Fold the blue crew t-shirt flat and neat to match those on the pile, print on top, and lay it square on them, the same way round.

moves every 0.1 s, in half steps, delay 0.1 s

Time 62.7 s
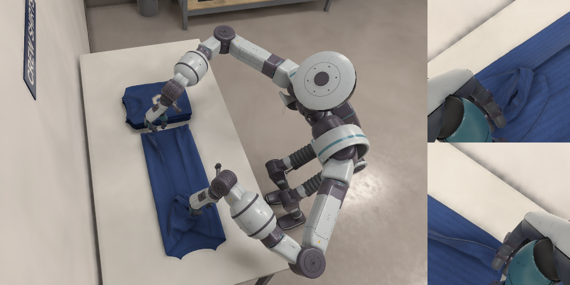C555 R455860524513599504405513472018t521540653i530578655m506578654e536798628 L514860413520598506594479528017t522460652i530423655m506421654e616838350

R453520480504500490500t500504499i500497499m500498499 L419516474t500500501i500502500m500502500
R463526484502500494500t499498501i500501501m500500501 L433524479t500502500m500500501
R476530491502500496500t500501500i500499500m499500500 L453532486t500496499i500503499m500502500
R490534496t501509497i500494498m500497499 L476540493t500501501i500501500m500502500
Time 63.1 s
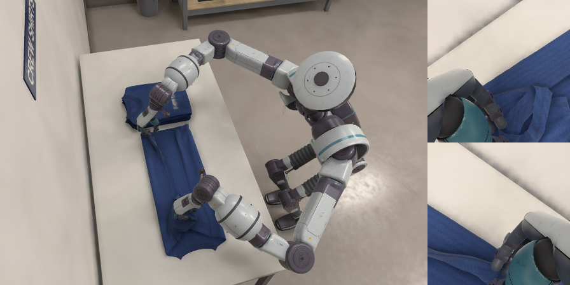C555 R446865520519598506406520472014t521542653i530576655m506577654e530799618 L499864408521598506594478528013t522457652i530425654m506422654e607839355

R498536500t500500501i500498500m500498500 L492542498t500499500i500502500m500501500
R506526502t500505499i500497499m500498499 L510532504t501491497i500507498m500504498
R510508504t501511497i500493498m500496499 L522512507t500502500i500498500m500499500
R516500503t500499500i500501500m500501500 L528500509t500500501i500499500m500500501e519496487
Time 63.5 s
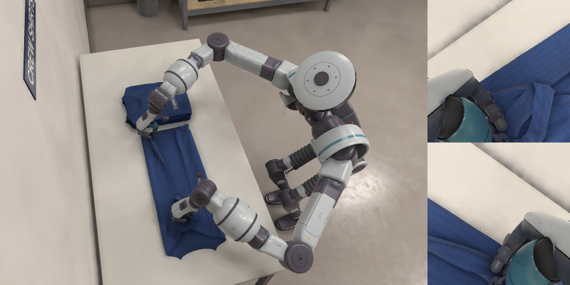C555 R446871520520598506406521472006t522547652i530572653m506574653e529801617 L498871408520598506594479528002t523451651i530431653m506426653e607842356

R516498505t499492502i500504502m500501501 L528498509t500498500i500501500m500501500
R514500505i500505502 L528500507t501490497i500507498m500504499
R514500505 L526500509i500505499
R514502505 L528500509t500499500i500501500m500501500
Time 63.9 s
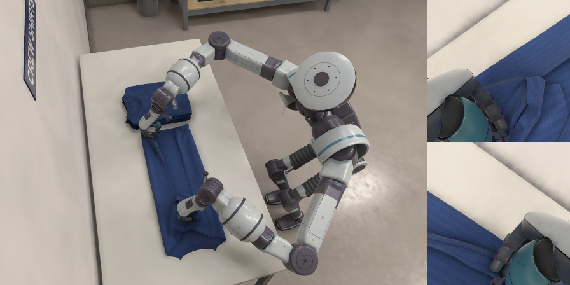C555 R449870521519598506406520472011t521543653i530574654m506574654e530802619 L504871410520598506594480528000t522449650i530432653m506427653e611842354

R516500505 L528502509t500502501i500499500
R516500503 L528502509t499504502i500498501m500499501
R514500503 L526502509t499504502
R514500505e506492510 L526500507t500504501
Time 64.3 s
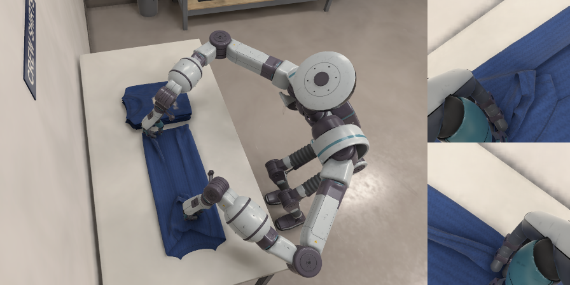C555 R452870522519598506406520472012t521542653i530574654m506574654e532802621 L510871411520598506594480528002t522451652i530430654m506427654e615842352

R514500505 L526500507
R514500505 L528498509t500505501i500497501m500499501
R516502505 L528500509t500505501i500496501
R514500505 L526500509m500499500
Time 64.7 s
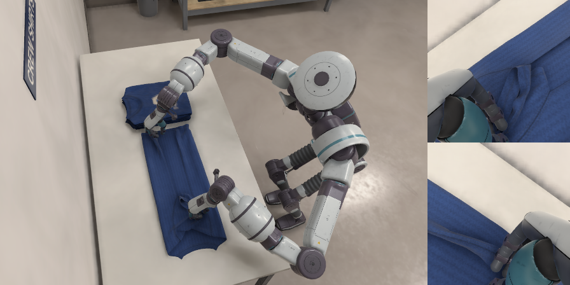C555 R455870523520598506406520472012t521542653i530574654m506574654e533801623 L515871413520598506594480528008t522456653i530428655m506427655e618842351

R514500503 L526502509t500502500i500498500
R514500503 L528500509
R516500505 L528500509
R514500505 L526500509i500501500e516492491
